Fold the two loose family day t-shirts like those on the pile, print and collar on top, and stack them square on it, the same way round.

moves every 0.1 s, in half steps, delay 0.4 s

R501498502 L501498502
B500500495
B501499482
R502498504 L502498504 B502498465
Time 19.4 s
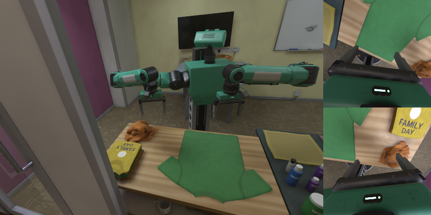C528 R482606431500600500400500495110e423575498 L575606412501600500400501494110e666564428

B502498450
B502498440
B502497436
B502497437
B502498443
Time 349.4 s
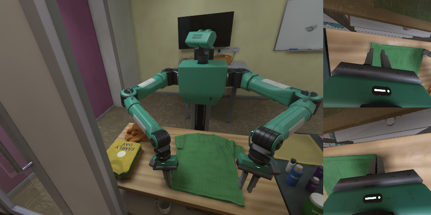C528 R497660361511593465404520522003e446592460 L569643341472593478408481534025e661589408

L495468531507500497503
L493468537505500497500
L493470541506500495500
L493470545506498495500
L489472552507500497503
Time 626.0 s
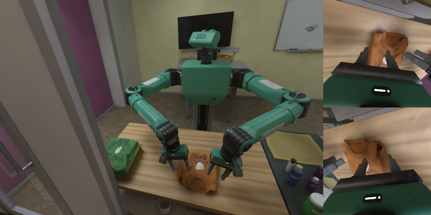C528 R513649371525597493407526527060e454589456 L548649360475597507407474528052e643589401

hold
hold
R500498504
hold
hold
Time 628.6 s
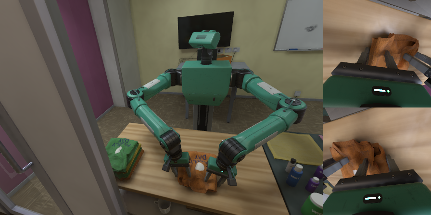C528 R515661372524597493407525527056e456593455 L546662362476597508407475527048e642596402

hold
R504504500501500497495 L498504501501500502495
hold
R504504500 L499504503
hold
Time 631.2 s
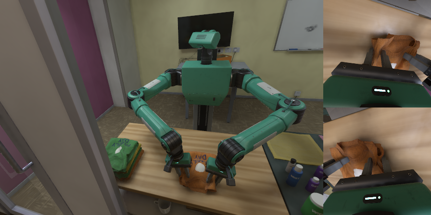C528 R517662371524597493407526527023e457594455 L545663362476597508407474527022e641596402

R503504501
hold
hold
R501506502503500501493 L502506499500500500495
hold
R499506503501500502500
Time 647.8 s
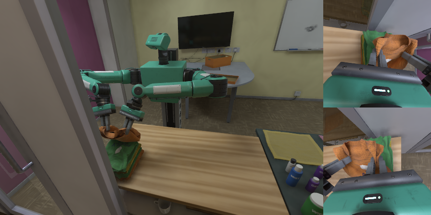C528 R421614407510581442403522513012e355570509 L447615399460581457411478541007e562570425

R497514484506500499500 L497514484505500497500
R498516486507500497500 L497516484508500498500
R497516484507500497500 L499518483508500498500
R497518484508500498500 L497520484508500498500
R498522486508500498500 L498520486508502498500
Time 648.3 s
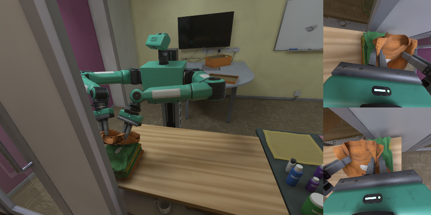C528 R419618402510583446403522515012e357572505 L445619394461583460411478540007e560573424

R498522487508500498500 L498520487510500498500
R497520488508500498500 L498520487507500497500
R498520490507500497500e513506481 L498522490505500497500
R499522489505500497500 L498522490506500499500
R499520489506500499500 L498522492508500498500
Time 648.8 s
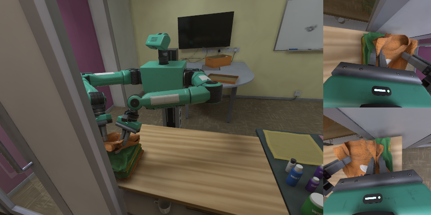C528 R418624397513587453404523517012e360575500 L444625389463588468410476538007e556577424

R498520492508500498500 L501522493508500498500
R500520496507500497500 L501520493506500499500
R501518497 L500516496504500498500
R499516498502500499500 L501516497504500498500
R499514498503500501500 L502516499
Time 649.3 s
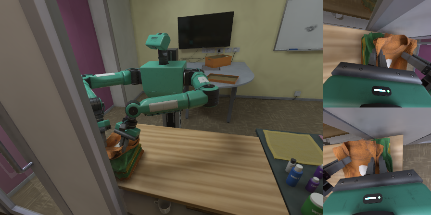C528 R417630394514590459405524518012e362577496 L443631386465590474410476536007e553581423

R501514497504500500500 L502516499502500499500
R502514499 L502514499502500499500
R501512502502500499500 L500512500502500499500
R501506502 L501506502502500499500
hold
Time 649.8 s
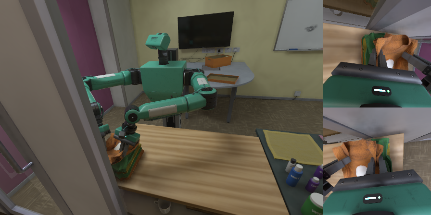C528 R416635393516591463405524519012e364579494 L443637384466591478410475535007e551584423

hold
hold
hold
hold
hold
hold
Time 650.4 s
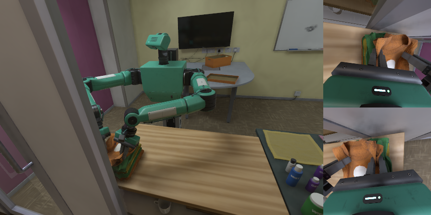C528 R416638392516592464405524520012e364580494 L443639384467592479410476535007e550585423

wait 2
R503504501 L503502501
R503508501 L503506501
R503508501 L502508499
R501504502500498500505 L502506499501500502505
hold
R499500503500500500510 L503500501498500501503
R499498503 L505498502
R497498504 L507496501500500500507
R497498504 L507496501
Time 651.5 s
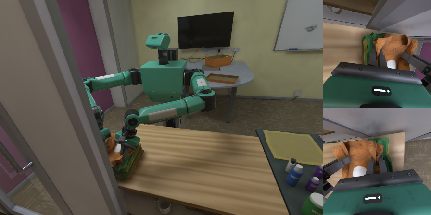C528 R416640392516592464405524519013e364581494 L443641384467592479410475535012e551586423

R495498504500500500508 L507498501500500500508
R495498503 L509498500
R493498503500500500507 L511498499500500500507
R493498503 L510498498
R494496505500500500508 L510498498500500500507
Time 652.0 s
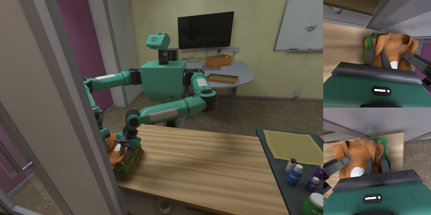C528 R415640393516592464405524519030e363581495 L444641384467592479410475535030e552586423

R494496505 L511498499
R491496504500500500507 L513496500500500500508
R491496504 L513496498
R491496504 L513496498
R495496504
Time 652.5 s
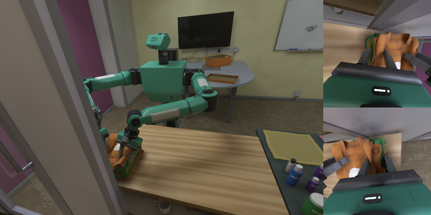C528 R413640393517592465405524519045e362582496 L446641383467592479410475535044e554586423

hold
hold
hold
hold
hold
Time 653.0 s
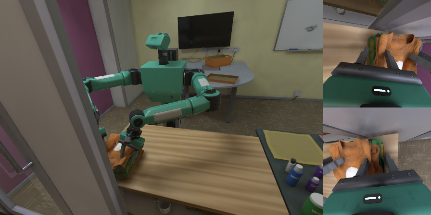C528 R411639394517592465405525519052e361582497 L448640382467592479410475535052e556586423

hold
R499498503 L504496500
R495496503 L509496500
R493494503 L511496499498498501500
R493494503498500501500 L511494499
R495494504 L508492498
R495492504 L506492499
R496490502 L507492501
R496490502 L507490501
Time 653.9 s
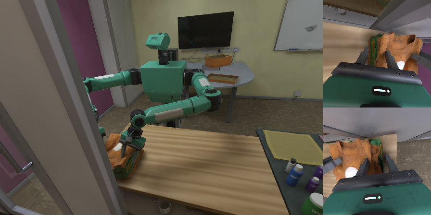C528 R409639394516592464405524519052e360582498 L450640382467592478409475534052e558586423

R497486504 L507484501
R500480504 L505480502
R500470504 L504472503e496482502
R499464503e504482498 L504464503
R499460503 L505458502
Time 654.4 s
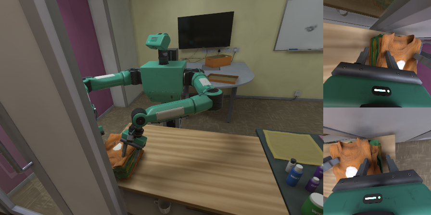C528 R407636395516592464405524519052e360581499 L451637381467592478409475534052e559585423

R499458503 L505458502
R502460504 L505462502
R502462504 L504462503
R504464509503502501500 L506464508504500498500
R506468517507502501500 L511468515505500496500
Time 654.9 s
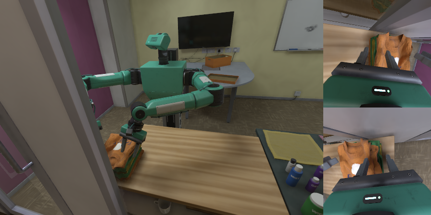C528 R407628395516592464405524519052e360576500 L452628382467592478409475534052e559579423

R510470526509500500500 L516470525506500495500
R513468536508500503500 L519470535506498495500
R516470548508502503500 L522470547506498495500
R520470557509502500500 L526470556506500495500
R523472567509500500500e491480522 L530472563506500493500
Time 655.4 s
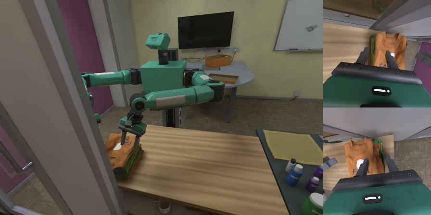C528 R408619398516593468405523521052e360572501 L454620384469593481409477533052e560574424

R526472574510500502500 L531474570506500493500
R527472580510500502500 L534474577506500495500
R529472584508500503500 L538474581508498494500
R531474589509502500500 L539474588508498494500
R530476587509502500500e490484529 L537476584506500495500
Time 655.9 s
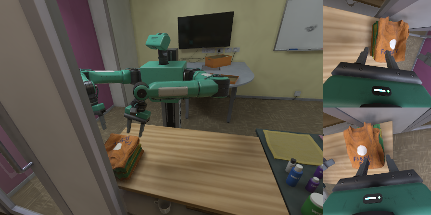C528 R413611414514596475405520523052e357567507 L461612400475596486407480531052e566568425

R519486555e495486518 L524486555
L509494520
L503500501502500499500
hold
R502498504 L501498502
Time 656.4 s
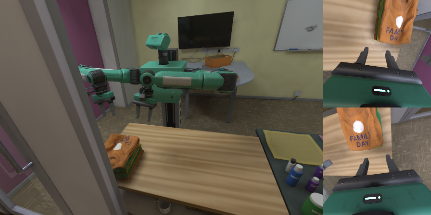C528 R420605435513597481405517526052e353563516 L470606420479597490406483530052e574564427

hold
L500496504
L500498504
hold
hold
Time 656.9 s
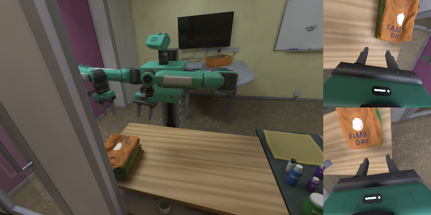C528 R420605435513597481405517526052e353563516 L470606420479597491406483530052e574564427

hold
R498506468499500503497 L526496508502500499504
R493512435497500504496 L549496515504500498509
R495516423495500504500 L560496514504500500500
R494518427495500504500 L559496517504500500504
R493518435494500505500 L557496517e551500514
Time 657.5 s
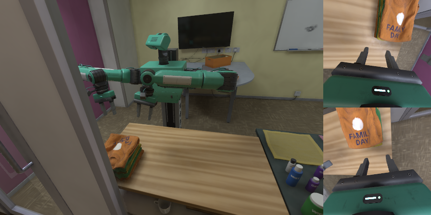C528 R419606435513597481405517526052e354563514 L470606421479597491406483530053e576564427

R495518443493500503496 L556496516504500498505
R497516451493500503500e520504468 L556496516
R497518455495500504500e521502470 L557496513504500498500
R498518463495500504500 L556496511505500497500
R498520468 L554496512505500496504
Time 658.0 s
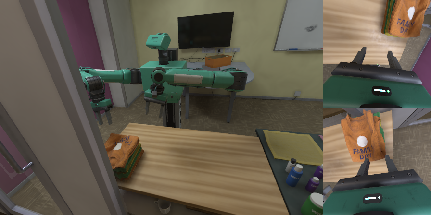C528 R417611415509597478404514525044e360565503 L485605425480598494406482529070e590565431

R497520470496500502500 L554496512503500496500
R496520473497500504497 L554496512503500496500
R500520476497500504500 L555496509505500497500
R500520476497502504500 L555496509505500497504
R500522480 L553496510505500496500e540502523
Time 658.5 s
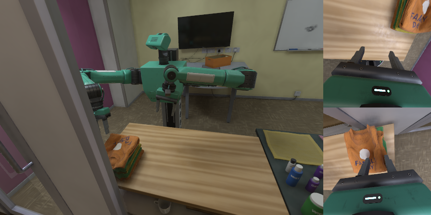C528 R416616403506596474404513524044e365567496 L501605428482598498406483528074e604567436

R499524485496500502500 L553496510
R498524492496500502500 L553496510503500496500
R500520496497500504500 L550498507505500496500
R502512499 L531498505
L510498502502500499503
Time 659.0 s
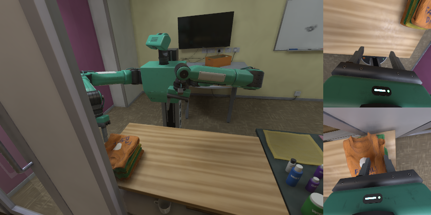C528 R416623396504596473404511525041e368570492 L516604430485599502405485528078e616569442

L499498503
hold
hold
hold
hold
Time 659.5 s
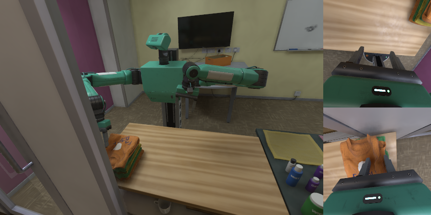C528 R416627395502596471403509524041e368571491 L524604431486599504405486527081e621570446

hold
R497498504 L498500501
hold
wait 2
R500508500
R499518498
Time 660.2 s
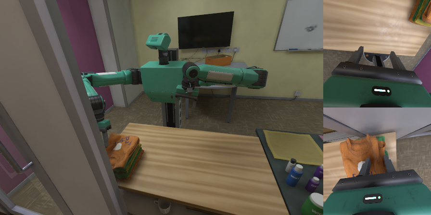C528 R416627395502596471403509524041e368571492 L524604430486599504405486527081e621570446

R498522496499502498500
R500520496
R501520497
R501520497
R498520496
R498518496
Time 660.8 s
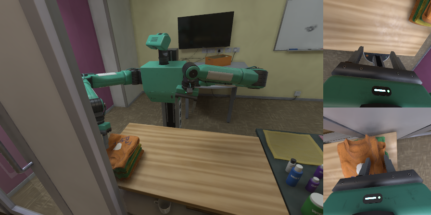C528 R416631394502596471404510525041e368573491 L524604430486599504405486527081e621570446

R500512500
hold
hold
hold
hold
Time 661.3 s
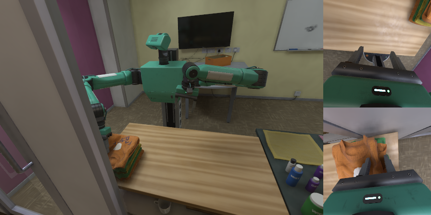C528 R416637393502596471404510525041e368576490 L524604430486599504405486527081e621570446

R499498503500500500494
R499496503
hold
hold
hold
hold
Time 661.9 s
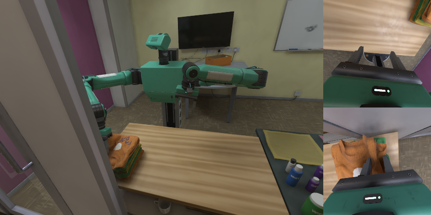C528 R415637393502596471404510525035e368576490 L524604431486599504405486527081e621570446

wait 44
R499498503498500501492
hold
hold
hold
R500498500499500498493
hold
R499498503500500500500
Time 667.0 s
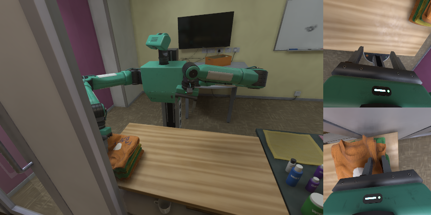C528 R415636393502595470404510525027e368576490 L524604431486599504405486527081e621570446

hold
R501498502500500500493
R501498502
hold
hold
R499498503
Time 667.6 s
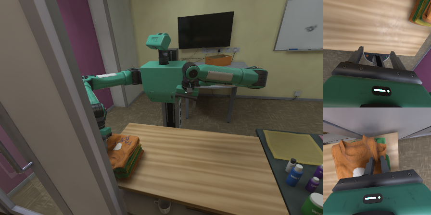C528 R415636393502595470404510525013e368576490 L524604431486599504405486527081e621570446

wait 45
R499498503500500500495
hold
hold
hold
R501498502500500500495
hold
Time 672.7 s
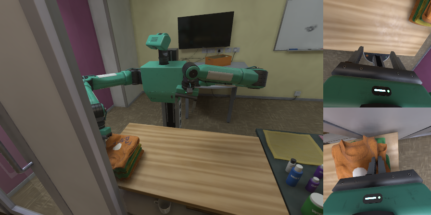C528 R415636393503595470404510525007e368576490 L524604431486599504405486527081e621570446

hold
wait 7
R497496504497498495500
R495494504497496488500
R492494506495496485500
R491494504495496485500
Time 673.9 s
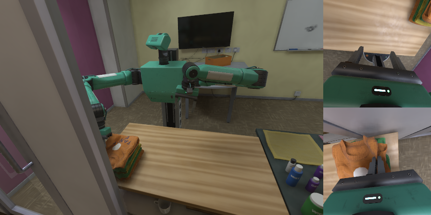C528 R415636393503596471404510525004e368576490 L524604431486599504405486527081e621570446

R495496503495496485500
R495496503495496485500e488510512
R495496504495494485500
R494496505495494485500
R495500504495496485500
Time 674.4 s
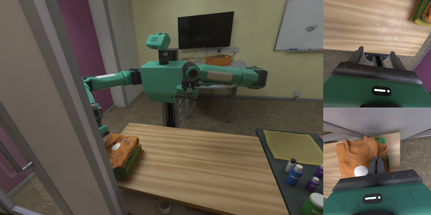C528 R414636393516593467405523521004e363580495 L524604431486599504405486527081e621570446

R493500503496496486500
R495498503496496486500
R495498504497496484500
R495502504497496484500
R495502503495494485500
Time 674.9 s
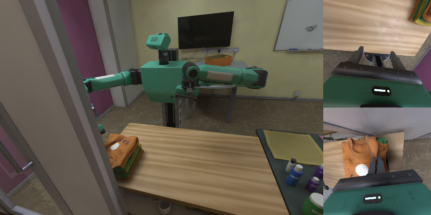C528 R412636394530589464408537515004e359584499 L524604431486599504405486527081e621570446

R496502502495494485500
R495502504496496486500
R497500504496498491500
hold
R501498502500500500500
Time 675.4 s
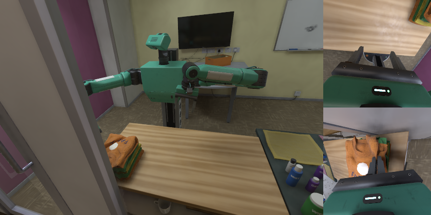C528 R411636394544582463414551509004e357590503 L524604431486599504405486527081e621570446

hold
hold
hold
hold
hold
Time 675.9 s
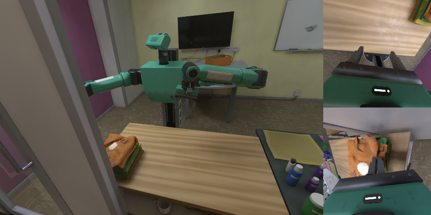C528 R411637394547580462416554508004e356592504 L524604431486599504405486527081e621570446

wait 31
R502498504501500502500 L464500488496500502495
R504498503 L427502477495500503492
R500500500502502504500 L414504472495500503500e426484455
R500500500502502504500 L417504473493500503497
R504496503500500504500 L422504475493500503500
R504496503500500504500 L425506473493500503496
R503496501502502504500 L426508471493500503500
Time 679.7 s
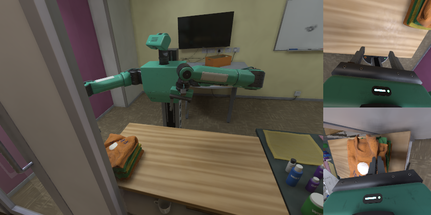C528 R411637394545581463415552510004e356591503 L509605425485599501405485528070e610568439

R503498501502502504500 L429508472493500503497
R503498501 L432508473493500503500e438494481
R504498503502500504500 L436510473493500503496
R504498503502502504500 L440510471494502505500
R503498501500502504500 L444510471494502505497
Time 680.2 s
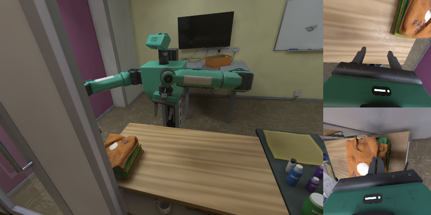C528 R411637394542583463413549511004e357589502 L490607418483598496405485529063e592567431

R503498501500500504500 L446512470493500503500
R504496503502500504500 L451512470493500503500
R504496503502502504500 L452512469493500503500
R504498500 L457512470495500503495
R504498500501500502500 L457514470495500503500
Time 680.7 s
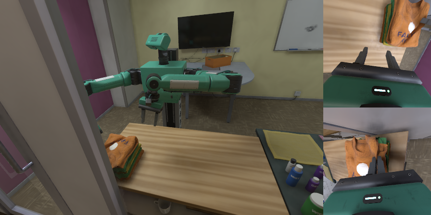C528 R412637394539585463412546512004e358588501 L474611409480597490406484530056e577567427

R505498502502500504500 L457516470495500503500
L460518470495500503500
R503498501499502503500 L463520469495500503495
R503498501500502504500 L465522468495500503500
R504498500 L466522470494498501500
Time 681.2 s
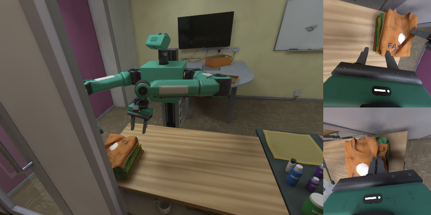C528 R412636394536586464411543513004e358587500 L461615400478596486407483531051e565570425

R505498502501500502500 L468522471
R504498503501500502500 L470524470495500503496
R503498501502500504500 L475526470
R504498500 L479524470495500503500
R504498500499502503500 L488512484
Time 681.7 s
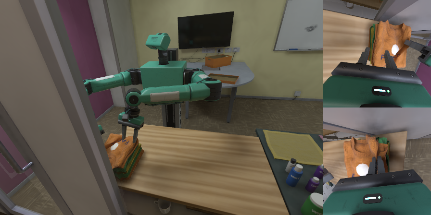C528 R413637394534587464410541514004e359586500 L450621392478596481406484531046e554573424

L498502496
R502496504500500500500
hold
hold
R503498501
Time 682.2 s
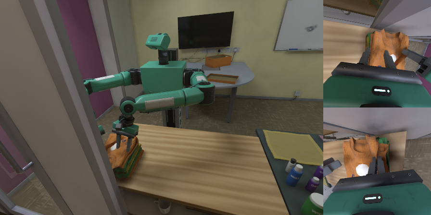C528 R413637394531588464409539515004e359585499 L445626386476595479407484532042e549576424

hold
R504496500 L504498503
R505496502 L505498502
R505498502
hold
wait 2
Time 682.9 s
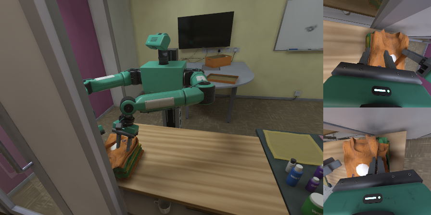C528 R413636394532588465409539515004e360585499 L445626386476595478407484532042e549576424

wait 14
L500512500
L499526498
L499532498
L499528498
L500524500
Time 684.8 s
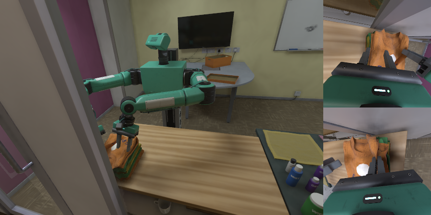C528 R414636394532588465409539515004e360585499 L446627386476595478407484532042e549577424

L501522502
L501520502
L503516501
L503508501
hold
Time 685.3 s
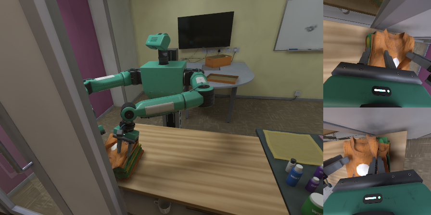C528 R414636394532588465409539515004e360585499 L445635385476595478407484532042e548581424

hold
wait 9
L504498500502500499495
L504498500502500499489
L505500502
L507500501498500501495
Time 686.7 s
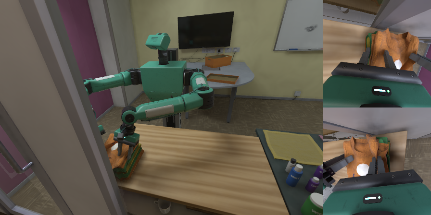C528 R414636394532588465409539515004e360585499 L445638385476595478407484532042e548582424

L506498499
L506498499501500502495
hold
L505498502500500500494
L505498502
